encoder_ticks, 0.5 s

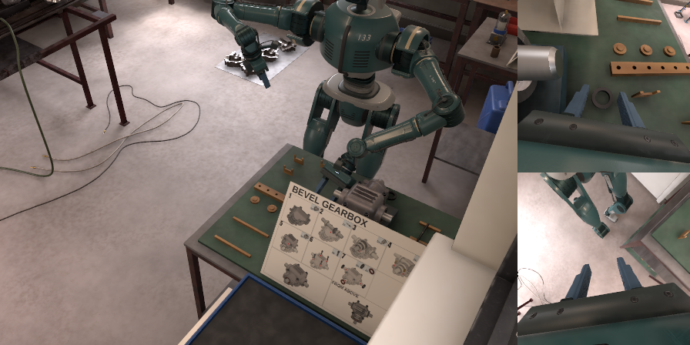R joints 104 69 -92 124 -61 95 -87, 306 -236 1067, -27 19 -94, 58 81 0, 48. L joints 89 44 -118 101 -149 37 77, 580 169 893, 68 -22 -70, -30 -95 0, 52. Torso joints 423. Base. Camera 1679 656 2157, -60 -40 -69, -55 84 -1
3226,2832,1002,3459,1358,3133,1062,48,3056,2543,707,3193,358,2465,2929,52,423,0,0,2048

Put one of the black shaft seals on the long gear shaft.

3223,2833,1000,3461,1354,3129,1061,48,3061,2539,693,3187,355,2455,2937,13,426,0,0,2048
